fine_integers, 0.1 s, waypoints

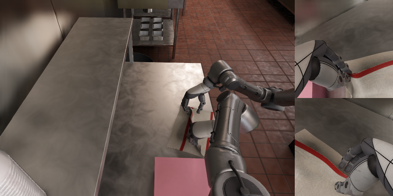R 419 -430 43, -5 26 -96, 100 -5 -7, 31, tips 15 27 134, 25 75 136, 6 75 136, -11 75 131. L 437 -248 88, 1 -21 -98, -100 0 -1, 0, tips 18 -48 133, 26 -60 137, 6 -54 135, -11 -52 131. Camera 616 230 787, 3 -71 -71, -100 -4 0
41886,-43047,4328,-21170,-19912,-2050,3131,1467,2704,13437,2519,7453,13558,637,7457,13551,-1121,7487,13106,43733,-24765,8836,21107,-21182,2300,0,1823,-4799,13285,2597,-5956,13669,592,-5421,13530,-1111,-5173,13148

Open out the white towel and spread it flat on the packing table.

41714,-43653,3430,-21170,-20552,-1334,3140,1420,2650,13453,2517,7460,13556,634,7464,13548,-1117,7468,13179,43696,-24786,8894,21207,-21215,2145,0,2415,-8744,10823,1928,-3023,12111,525,-4023,12712,-1111,-5281,13155
